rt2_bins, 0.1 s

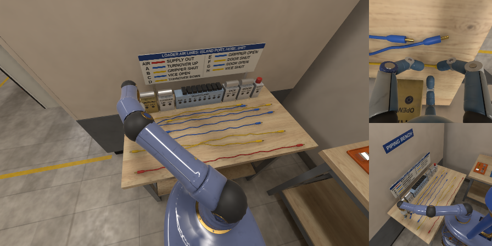R 614 285 32, 3 1 -100, 43 90 2, 30, tips 0 -23 133, 20 11 132, -20 12 133. Base. Head -12 52. Camera 14 135 710, 60 -13 -79, -21 -98 0

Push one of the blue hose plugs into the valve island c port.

0 123 126 129 142 137 119 211 128 129 128 128 128 128 128 128 128 128 128 128 128 128
